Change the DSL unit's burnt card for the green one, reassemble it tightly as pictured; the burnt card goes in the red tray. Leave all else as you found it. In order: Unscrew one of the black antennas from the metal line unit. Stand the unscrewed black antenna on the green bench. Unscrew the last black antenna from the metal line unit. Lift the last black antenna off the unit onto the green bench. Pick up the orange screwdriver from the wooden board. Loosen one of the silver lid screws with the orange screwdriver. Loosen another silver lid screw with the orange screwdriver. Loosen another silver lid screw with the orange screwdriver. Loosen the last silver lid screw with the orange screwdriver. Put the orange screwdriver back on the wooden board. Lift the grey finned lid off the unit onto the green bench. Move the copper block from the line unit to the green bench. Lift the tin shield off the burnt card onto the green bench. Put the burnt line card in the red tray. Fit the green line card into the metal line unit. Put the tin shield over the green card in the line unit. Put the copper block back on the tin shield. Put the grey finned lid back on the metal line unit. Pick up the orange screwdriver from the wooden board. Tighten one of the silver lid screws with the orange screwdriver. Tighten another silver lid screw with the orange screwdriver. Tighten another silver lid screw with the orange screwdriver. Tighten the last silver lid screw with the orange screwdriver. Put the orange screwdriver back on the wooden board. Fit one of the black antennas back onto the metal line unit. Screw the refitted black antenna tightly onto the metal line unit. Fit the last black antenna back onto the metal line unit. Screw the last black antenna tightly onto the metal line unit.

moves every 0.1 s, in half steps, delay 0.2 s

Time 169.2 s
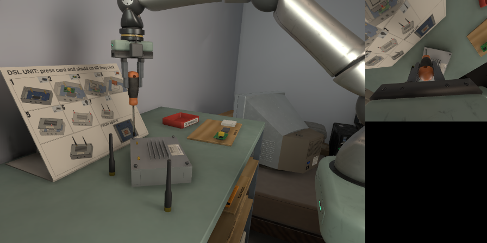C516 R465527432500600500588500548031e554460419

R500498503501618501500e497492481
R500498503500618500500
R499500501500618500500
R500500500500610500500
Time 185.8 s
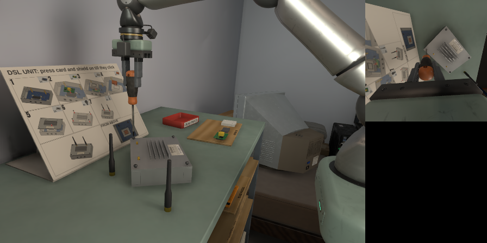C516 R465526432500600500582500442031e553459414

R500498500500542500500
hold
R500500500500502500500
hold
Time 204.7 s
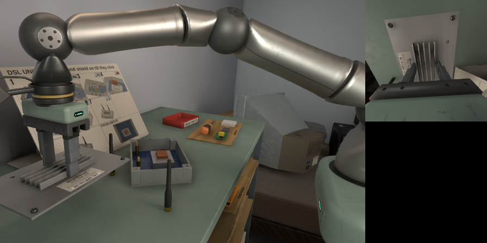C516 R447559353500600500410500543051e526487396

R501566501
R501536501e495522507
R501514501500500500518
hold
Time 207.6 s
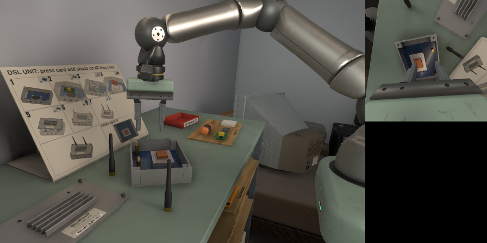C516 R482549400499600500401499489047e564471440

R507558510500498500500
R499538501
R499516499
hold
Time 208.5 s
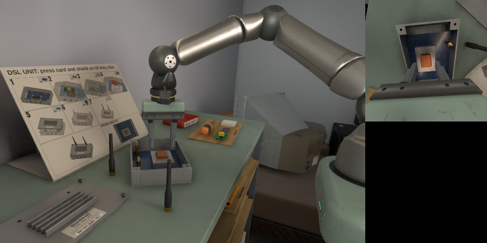C516 R490565410500600500402500479047e567476446

R499532499
R500514500
hold
hold
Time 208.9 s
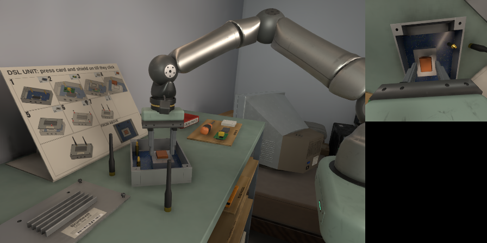C516 R490570410500600500402500479047e565479446

R500500500500500500460
R500500500500500500460
R500500500500500500471
hold
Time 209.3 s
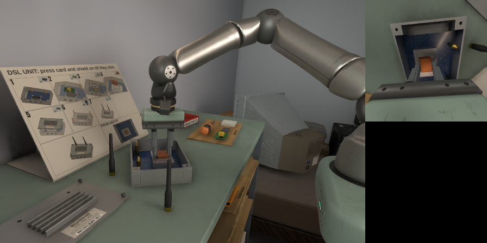C516 R490571410500600500402500479029e565479447

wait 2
R500496500
R500488500
R504466502
R514448506e528476501
R546456523e556472514
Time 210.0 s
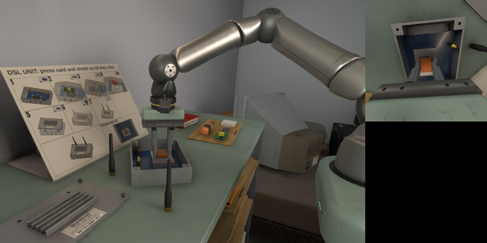C516 R490569410500600500402500479029e566478446

R578482543e583472525
R600502555e598476529
R604518557e601484527
R590540548e578500523
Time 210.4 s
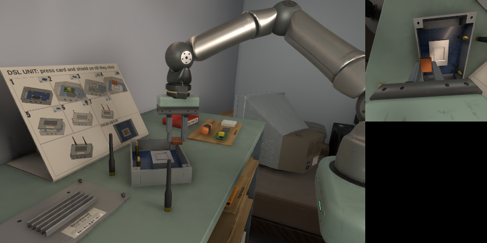C516 R502562417500600500402500479029e577472449

R565560535e544516522
R533564518e512524519
R513556505
R501536499
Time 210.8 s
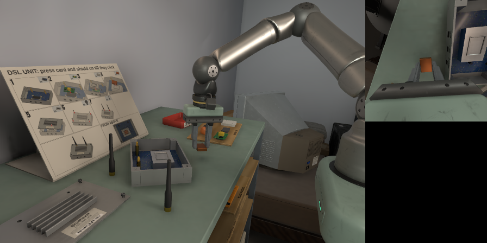C516 R519572426500600500402500479029e594472455

R500516500500500500517
hold
hold
hold
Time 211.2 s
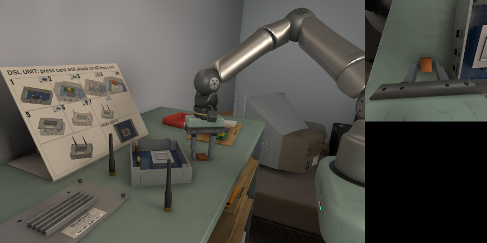C516 R520579426500600500402500479044e593475457

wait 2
R500474500
R499446499500500500528
R488428492e512470484
R468428483e494478484
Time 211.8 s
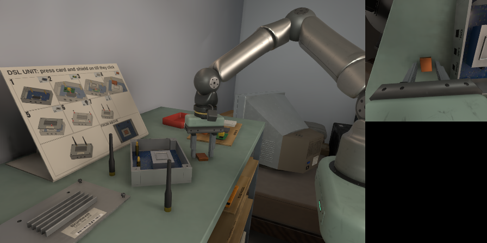C516 R520577426500600500402500479046e593474456

R438456468e450494484
R411490451e410514482
R403506448e399524479
R413506453e410524477
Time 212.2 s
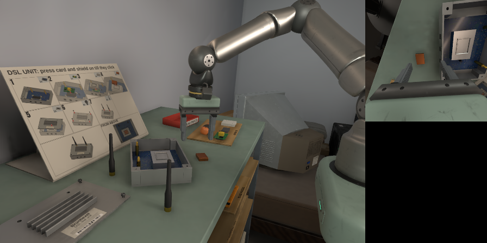C516 R515563424500600500402500479074e591470452

R431504463e430522480
R450506473
R472504485
R488500492
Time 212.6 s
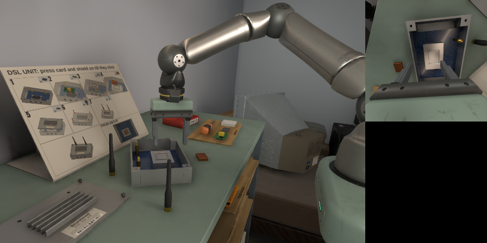C516 R495564413500600500402500479074e571475448

R496500498
hold
R500500500
hold
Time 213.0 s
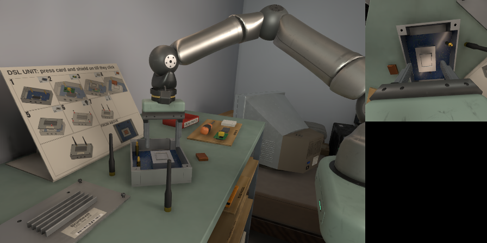C516 R490564410500600500402500479074e567476446

R500502500
R500518500
R500536500
R500542500
R500538500
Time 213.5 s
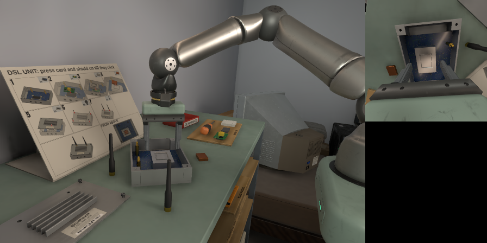C516 R490567410500600500402500479074e567477446

R500524500
R500512500
hold
hold
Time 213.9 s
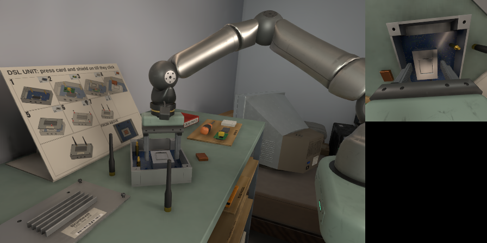C516 R490574410500600500402500479074e564480447

R500500500501500501460
R500500500501500501460
R500500500500500500460
R500500500500500500490
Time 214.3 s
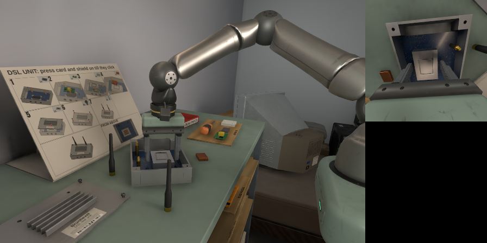C516 R490574410499600500402500479058e564480447

R500500500500500500490
R500500500500500500490
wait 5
R500496500
R500488500e503502503
R500464500
R501440504
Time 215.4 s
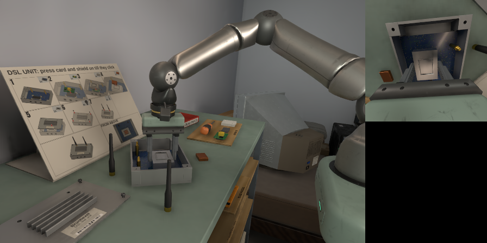C516 R490574410500600500402500479057e564480447

R499426517
R501424537
R503456574499500499500e536496518
R503492606e535520533
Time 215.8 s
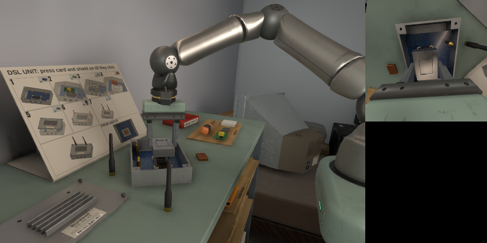C516 R490565410499600500402499479057e568475446

R504510622e533530535
R505512623e528528531
R505514623e523530528
R505522618e516534526
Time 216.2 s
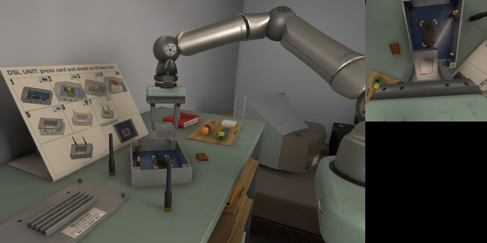C516 R490558432500600499402500479057e576477451

R504546586e506540521
R502570552e498542518
R499572523e494538514
R500556506
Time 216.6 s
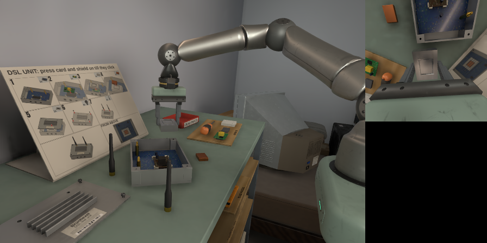C516 R491562454500600499402500479057e579485457

R499534499
R500516500500500500517
R500504500
hold
